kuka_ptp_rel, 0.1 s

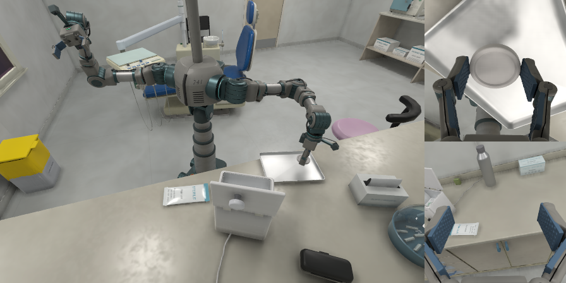R joints 88 55 -17 110 -85 82 24, 451 -241 539, 69 67 -27, 65 -74 -17, 96. L joints 104 143 -95 119 -96 94 -118, 68 618 58, 2 0 -100, 100 -9 2, 61. Torso joints 324. Base. Camera 851 576 773, -64 -38 -67, -49 87 -3

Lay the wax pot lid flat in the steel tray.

L: PTP_REL {A1 -0.08, A2 -0.06, A3 -0.21, A4 0.07, A5 -0.14, A6 -0.09, A7 0.21}
L: GRIP(51.4)
